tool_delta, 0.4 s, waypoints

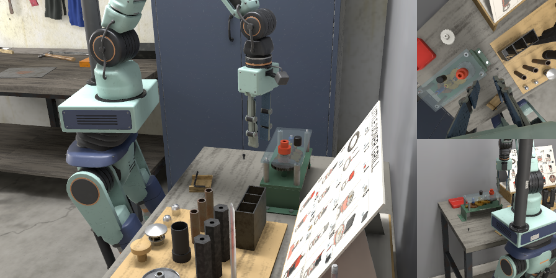R 108 467 1130, 0 100 0, -63 0 -78, 40. Base. Camera 672, -2 38 92, 100 5 0

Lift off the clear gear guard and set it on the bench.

R532367510500499525500 B500500500
